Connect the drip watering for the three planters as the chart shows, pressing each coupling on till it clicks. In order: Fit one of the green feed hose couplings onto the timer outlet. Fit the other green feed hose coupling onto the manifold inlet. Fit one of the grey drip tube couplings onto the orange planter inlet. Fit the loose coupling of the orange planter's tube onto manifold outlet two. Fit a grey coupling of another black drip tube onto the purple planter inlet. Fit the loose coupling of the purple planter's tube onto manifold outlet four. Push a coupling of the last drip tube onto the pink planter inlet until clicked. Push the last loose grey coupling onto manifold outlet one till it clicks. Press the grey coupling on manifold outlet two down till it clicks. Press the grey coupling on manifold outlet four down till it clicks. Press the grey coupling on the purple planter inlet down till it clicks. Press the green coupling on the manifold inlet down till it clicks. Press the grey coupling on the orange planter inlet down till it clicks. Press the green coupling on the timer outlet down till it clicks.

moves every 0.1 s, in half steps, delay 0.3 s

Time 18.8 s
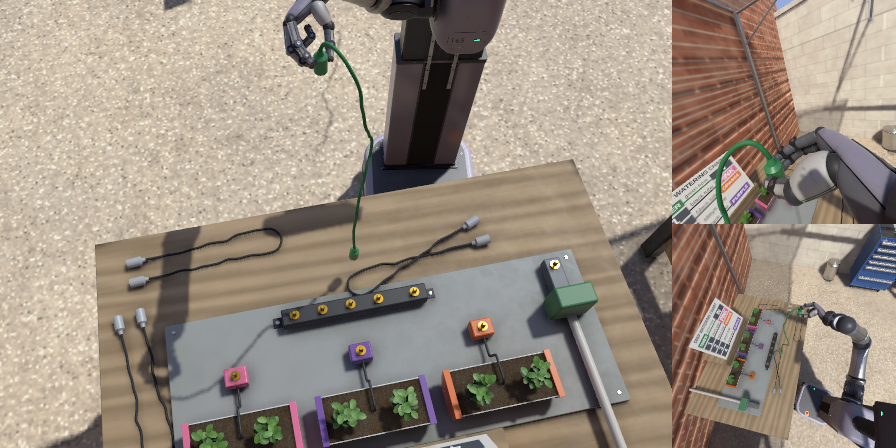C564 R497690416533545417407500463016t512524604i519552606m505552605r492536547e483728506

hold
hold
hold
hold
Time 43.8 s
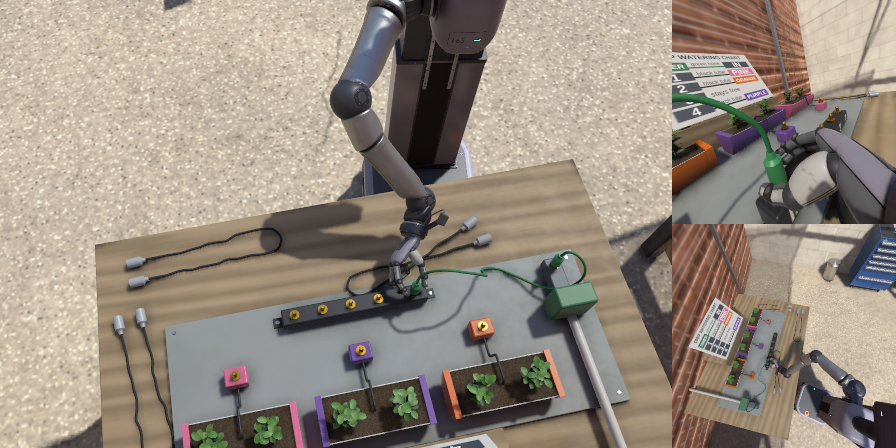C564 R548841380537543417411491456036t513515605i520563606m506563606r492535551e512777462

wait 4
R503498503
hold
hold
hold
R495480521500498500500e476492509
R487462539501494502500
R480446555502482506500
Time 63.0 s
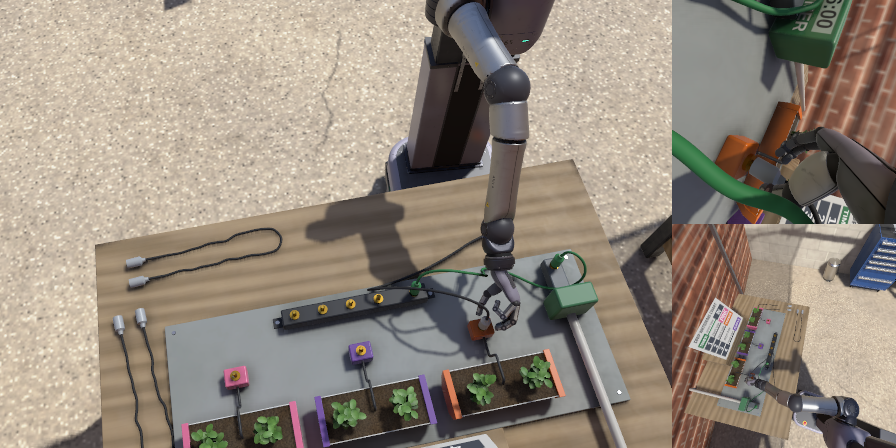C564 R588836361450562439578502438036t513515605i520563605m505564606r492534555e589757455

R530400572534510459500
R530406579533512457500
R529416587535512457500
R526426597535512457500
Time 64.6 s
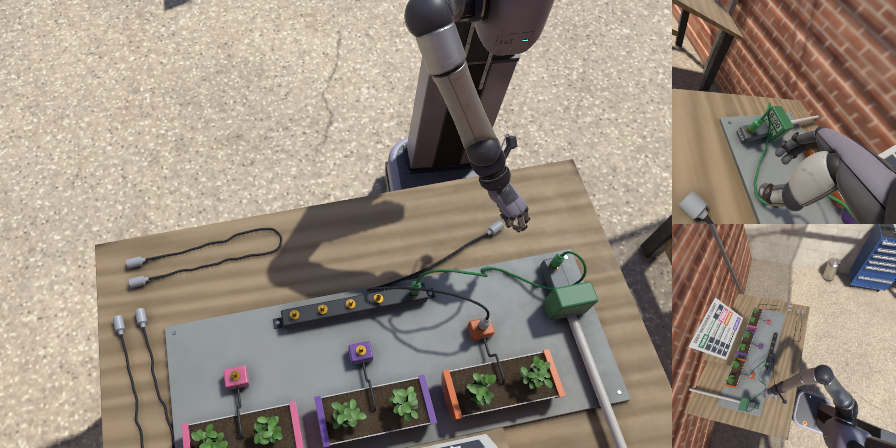C564 R600818413515599503557494418036t513515605i520563605m505564606r492534555e547721468

R493610515531512463500
R491596510526510467500
R493568505517508477500
hold
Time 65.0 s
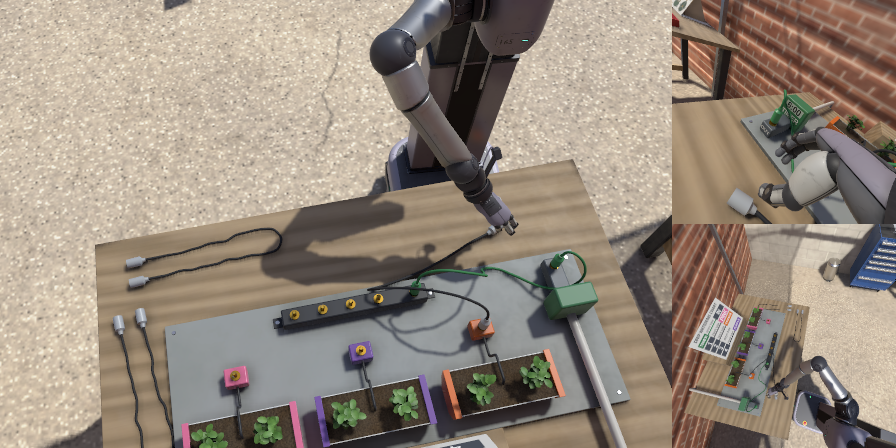C564 R601835419536591519551498414036t513515605i520563605m505564606r492534555e531742464

hold
hold
hold
hold
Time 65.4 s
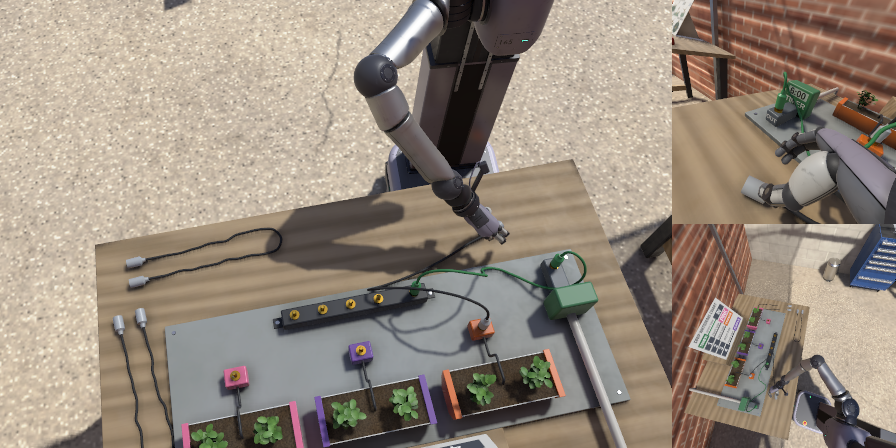C564 R600845420548584526548500412036t513515605i520563605m505564606r492534555e524761465

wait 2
R500504506502492499500
R500510511504484499500
R501522513503480497500
R503532514501480497500
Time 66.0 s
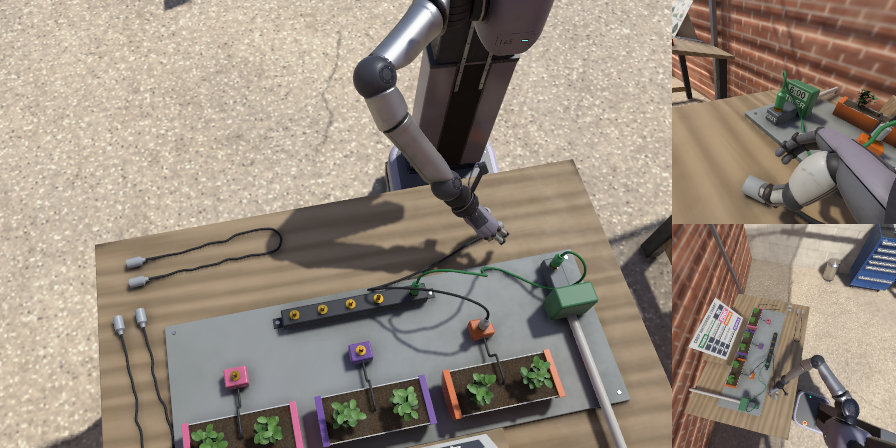C564 R600846420548584526548500412036t513515605i520563605m505564606r492534555e524762465

R508542514
R511546513
R511540511
R509528507
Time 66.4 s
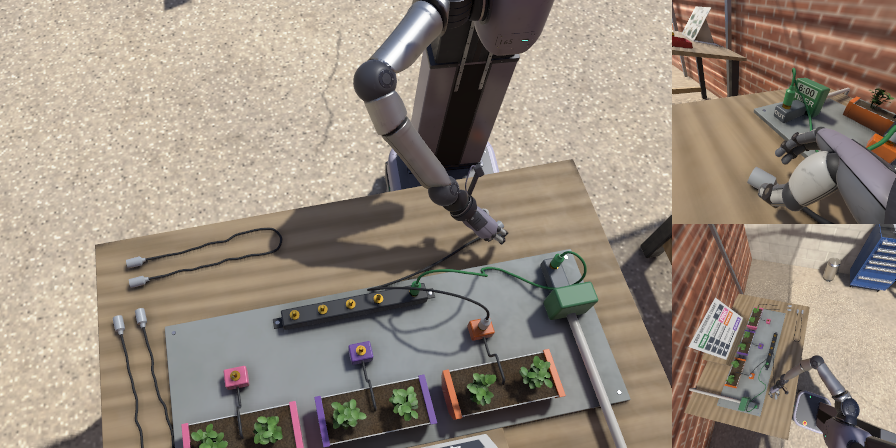C564 R600849422546583531556500417036t513515605i520563605m505564606r492534555e524765465

R506514504
R503506503
hold
Rt500505500i500495500m500495500
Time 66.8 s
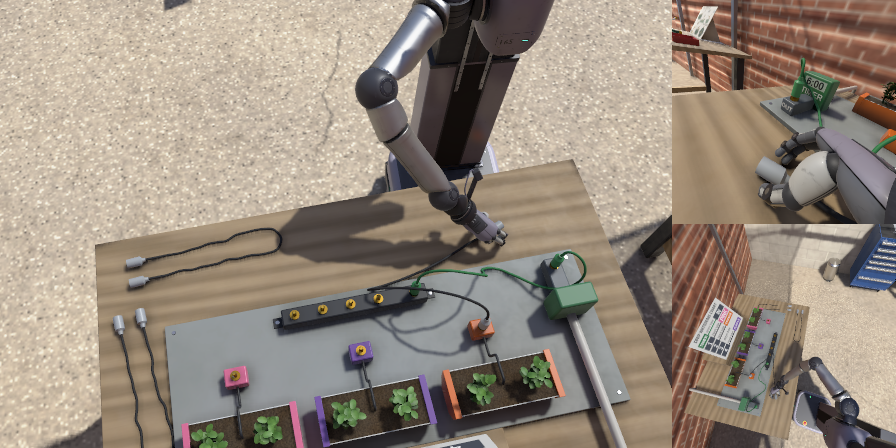C564 R601855423546583532558500418036t513515605i520563605m505564606r492534555e525771464

hold
Rt500505500i500495500m500494500
Rt500505500i500494500m500494500
Rt500504500i500494500m500494500
Rt500505500i500494500m500494500
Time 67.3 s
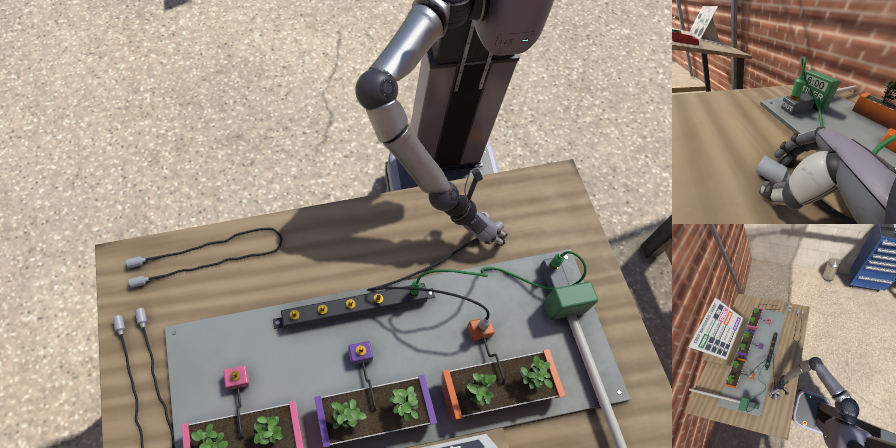C564 R601855423546583532557500418030t513518605i520560605m506561606r492534555e525771464

Rt500505500i500494500m499494500
Rt499500500i500499500m499494500
Rt500505499i499497499m499497499
Rt501513496i498494498m500495497r500500498
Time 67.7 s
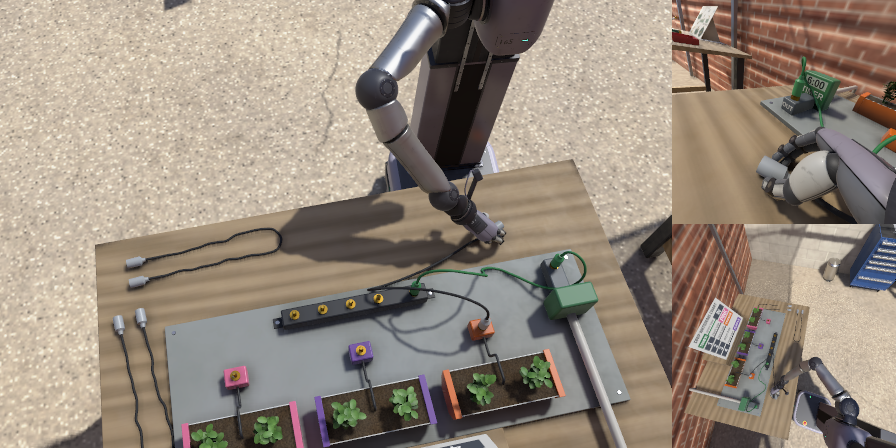C564 R601855423546583532557500418020t513522605i520554606m506555606r492534555e525771465

Rt502521493i498490497m500492496
Rt502522492i498489496m499491495r500500497
Rm499490496
Rt502520493i498488496r500500498
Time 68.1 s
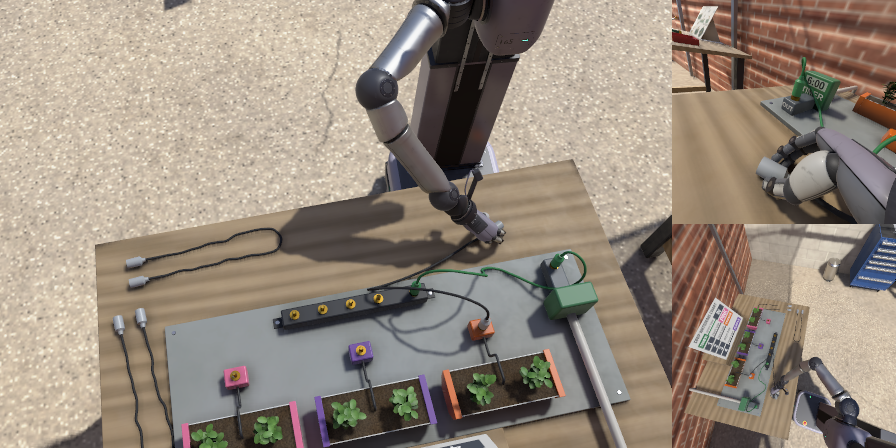C564 R601855423546583532558500418017t513523605i520552606m505553606r492534555e525771465

Rr500500498
Rr500500498
hold
Rr500500498
hold
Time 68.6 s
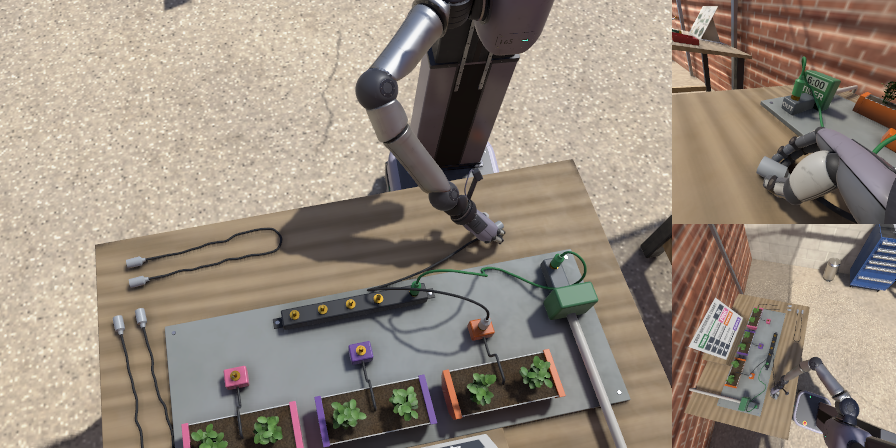C564 R601855423546583532557500418015t513524604i519552606m505553605r492534551e525771465

R503496501
R504472500498500505500t501520493r500501499
R507440502495498508500
R511402500489498515500t501514496i499492497m500493497r500501499
R509374501482496520500t502515495i499491497m500492497
R504356499478496526500t502517495i499490497r499501499
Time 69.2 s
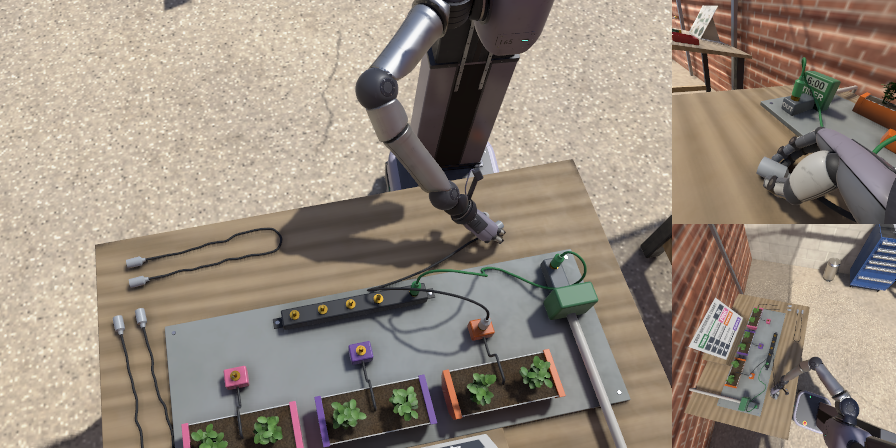C564 R601854423545583532558500418015t512524604i519552606m505553605r492534548e525771464

R497348497476496528500t502520493m499491496
R488346492477498530500t502521493i499489496m499490495r500501499
R481346488475498531500
R471346481475498529500
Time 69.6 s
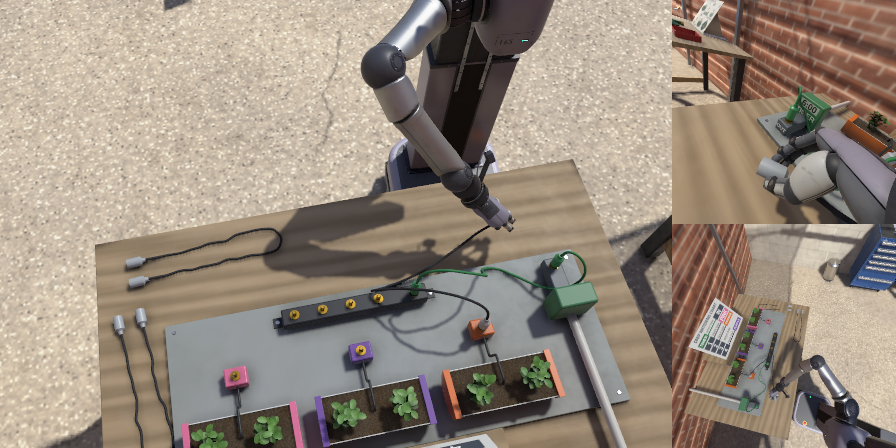C564 R602836423536590525559499419016t512524604i520552606m506553606r491535547e527752463

R464350477475496529500
R453354471475496529500
R444362466475496531500
R431372460475496531500t503519494i498491497m500491497e532424580
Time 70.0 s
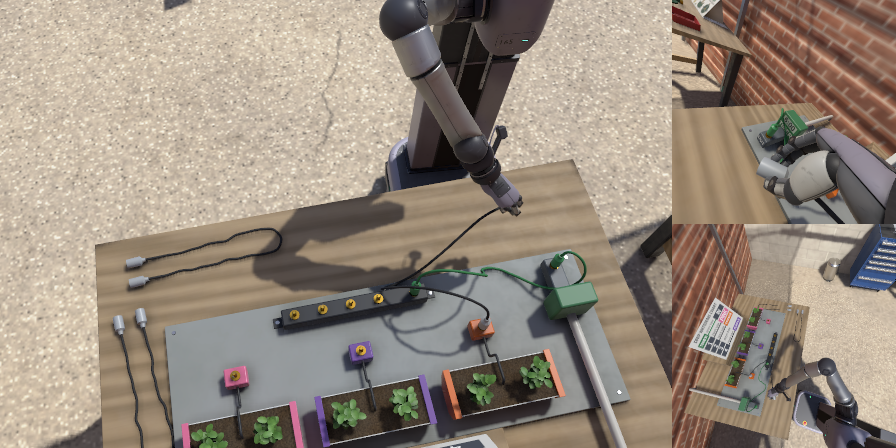C564 R599814421522597514561497421015t512524604i521551605m505553605r492536547e535725470

R420382453475496531500t503517495i498492498m500492497
R409396447475496529500t503515496i498493498m499493498
R399412442475496529500m499493497
R389432438475496529500
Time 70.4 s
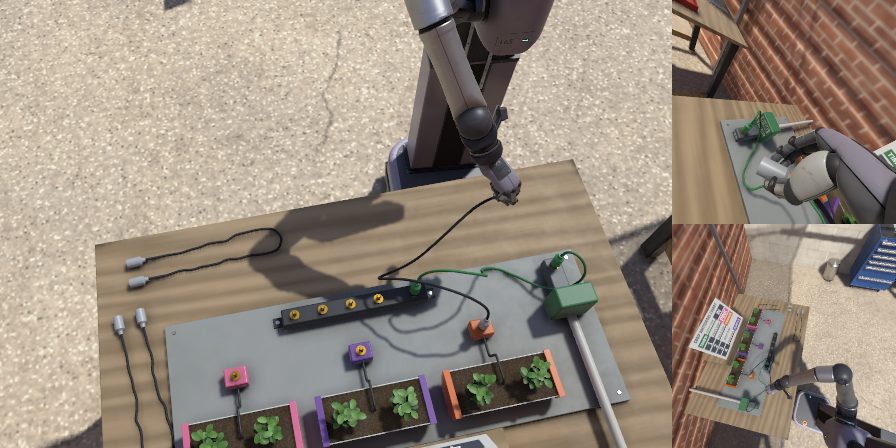C564 R590794415507600501563497422015t512524604i521551605m506553606r492536547e541710483

R381452434475496531500
R376474432475498531500
R373492431475498531500t502516495i498491497
R374514432475496529500
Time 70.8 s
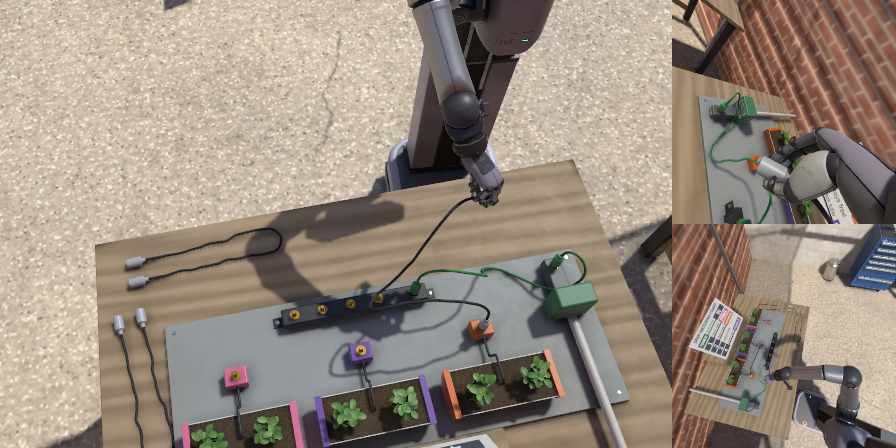C564 R574781406493599488565496424016t513524605i520552606m505553606r492536547e541705490

R376532434475496529500t502518494m500491496
R380552438475496529500t502520493i498489496
R384568442475496531500t502521493m499490495
R391582445475496531500
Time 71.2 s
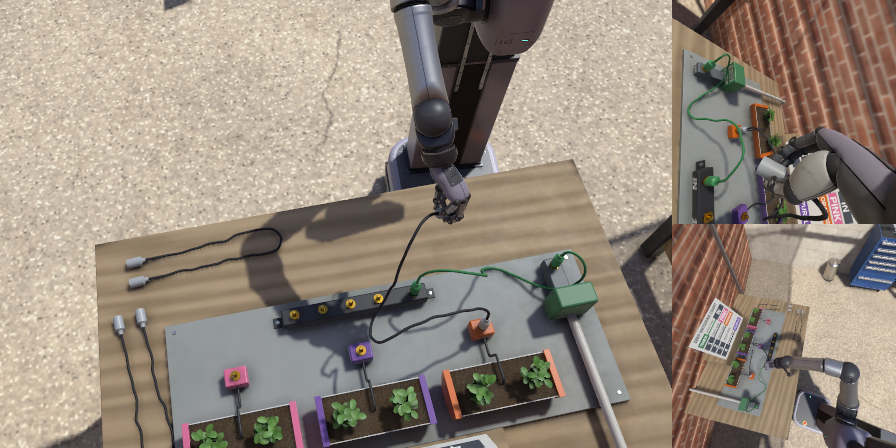C564 R554780395478594476567496426016t513524605i520552606m505553606r492536547e536708489

R399596448475496531500
R408608456475498529500
R417618461473496530500
R427626466473496530500
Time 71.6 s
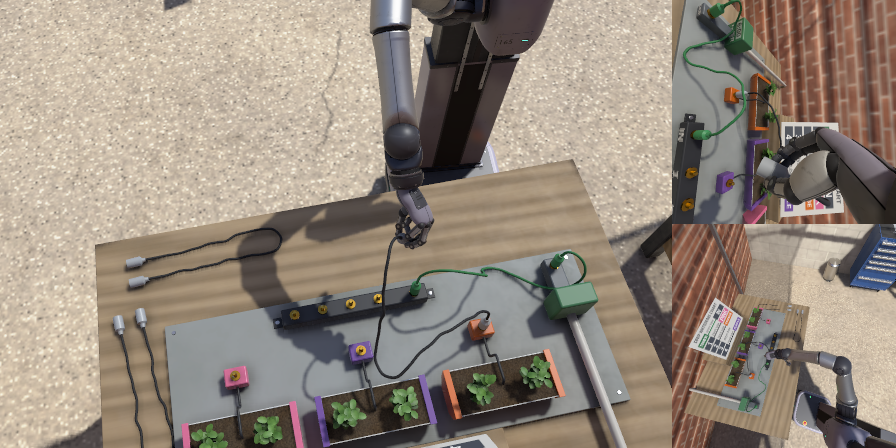C564 R536790385465586463569497428015t512524605i519551606m505553605r492536547e530716483

R436630471475496529500
R447632478476496528500
R458628484478496526500
R469614491479496523500
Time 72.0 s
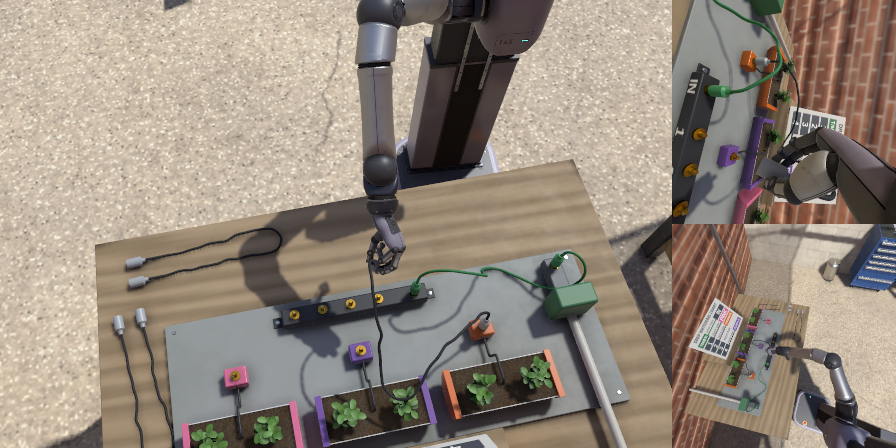C564 R523807378454574452571498429015t512524605i519551606m505552605r492536547e525728476

R479592495483498517500
R489560498488498513500t502518494i499491496m500492496
Rt502515495i499492497m500493497
R501512502497500503500
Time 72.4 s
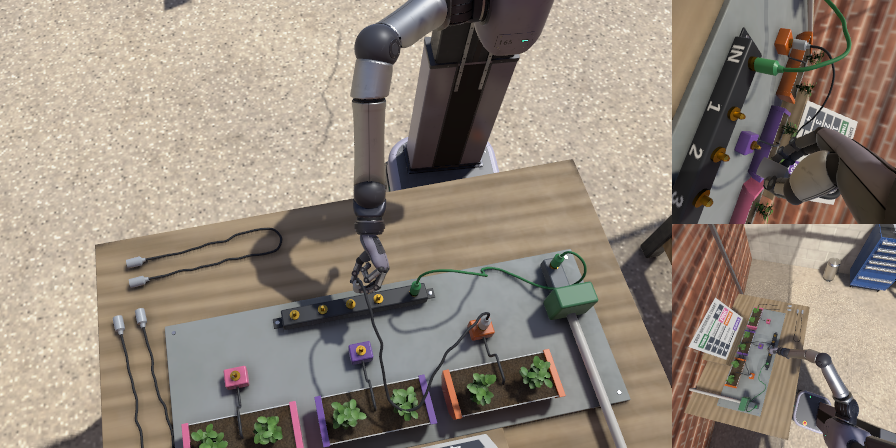C564 R515826375445562443572500431015t512524605i519551606m505552605r492536547e524743468

Ri499492498
Rt502515496
hold
hold
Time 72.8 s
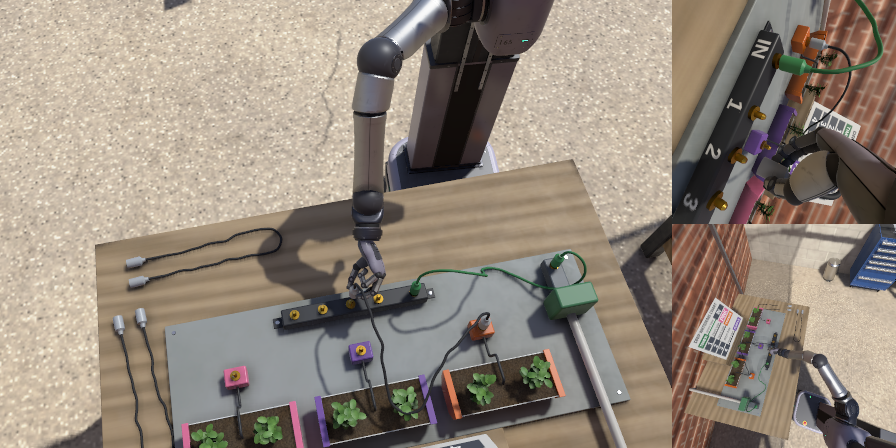C564 R514832374443557441572501431016t512524604i520552605m505553605r492536547e526749465

R498500494499500498500t502518495i499491497m500492497
R493502488500500496500t503522493i498489496m500490496
R491510486502500493500t503523492m500489495e481534507
R491516488501500491500i498488496e481538507
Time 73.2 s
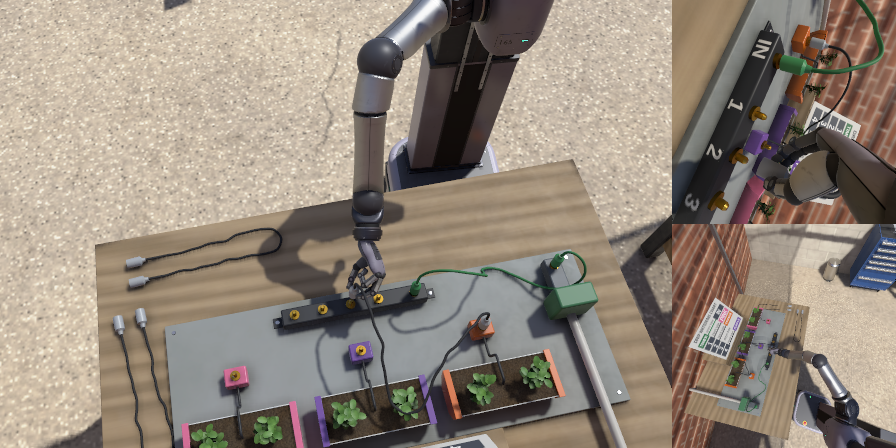C564 R514832374443557441572500431016t512524605i520551606m505553605r492536547e526749465

R494520496
R497520499
R501520502
R501524502
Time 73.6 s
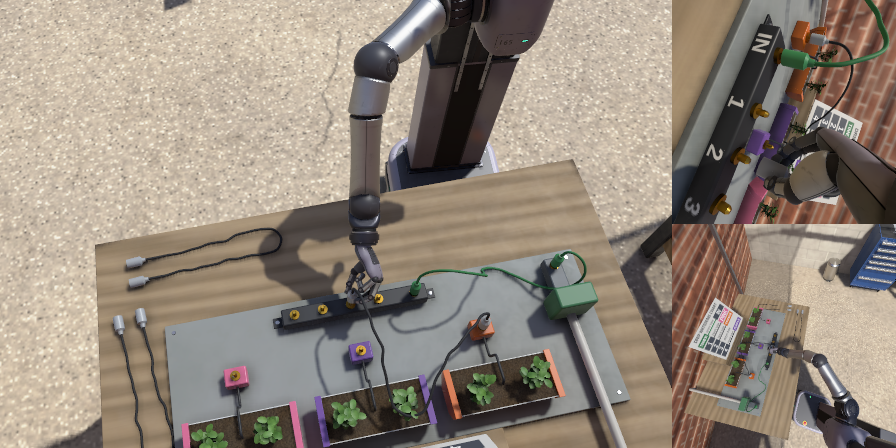C564 R513834372445560441572498431015t512524605i520551606m506553606r492536547e524753466

R501526502
R501528502
R503528501
R503526503t504524491i498488495
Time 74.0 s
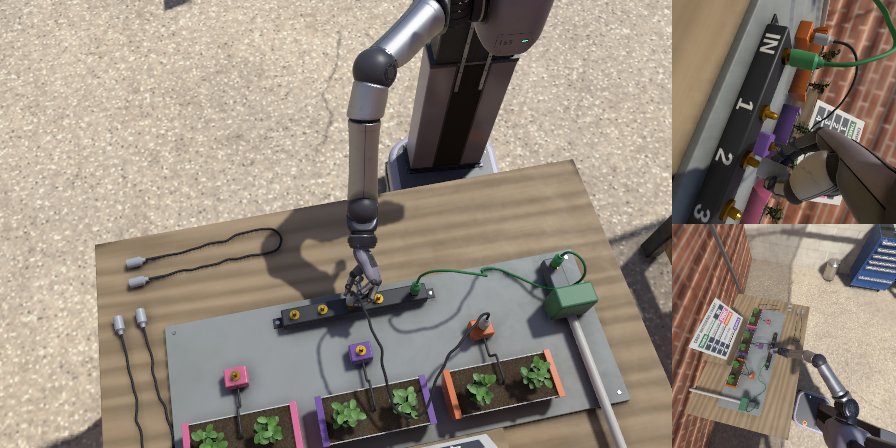C564 R512837372446560441572497431015t512524605i520551606m506553606r492536547e524757466

Rt506527489i497487494m498486493
Rt508529487i497486494m498485492
R499514503t509531486m499484492
Rt510531486
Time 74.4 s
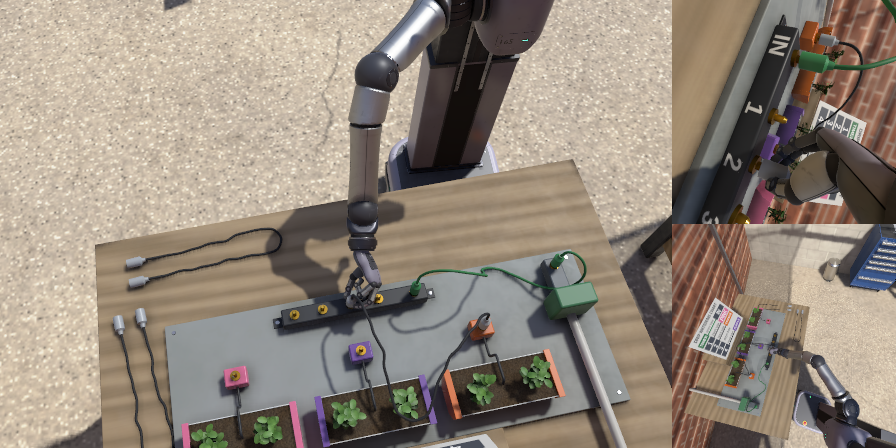C564 R513840372446560441572497431015t509525604i520550605m506553606r492536547e524760465

hold
hold
R501508502
R501502502
